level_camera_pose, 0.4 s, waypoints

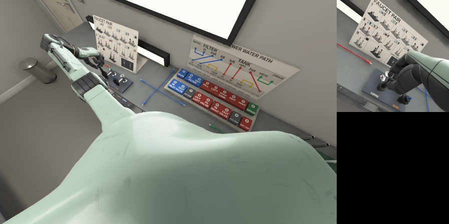R -489 580 615, -1 100 1, 57 -1 82, 14, tips 19 39 149, 31 72 151, 8 73 150, -13 51 69. Base. Camera 1641, 0 91 41, 100 0 0
R378645404499600501557499582014t500500500i500500500m500500500r500500500 B500500500

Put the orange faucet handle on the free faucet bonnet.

R378640404499600501557499582013t500501500i500501500m500499500r500498509
